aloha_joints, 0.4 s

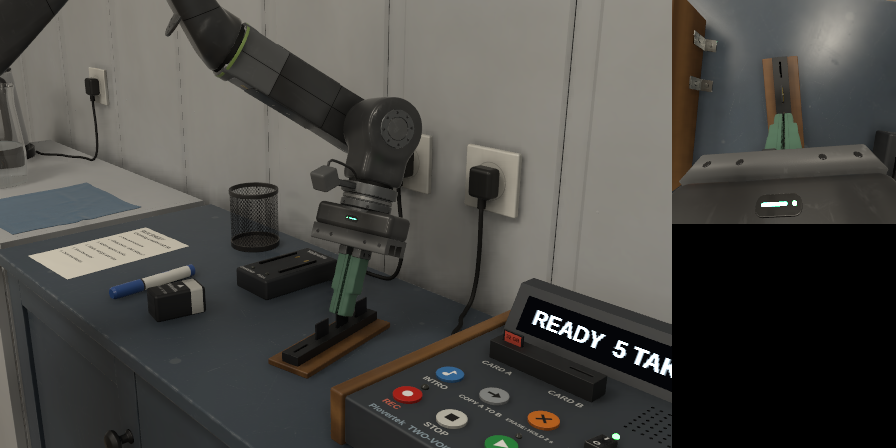R joints 67 63 60 -12 76 -29, 186 -574 46, -32 20 -93, 54 84 0, 2. Torso joints 461. Camera -695 -632 436, 95 7 -31, 8 -100 0
[1.166, 1.103, 1.041, -0.218, 1.326, -0.505, 0.02, 0.461]

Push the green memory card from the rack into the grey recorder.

[1.165, 1.092, 1.041, -0.217, 1.337, -0.507, 0.00, 0.461]
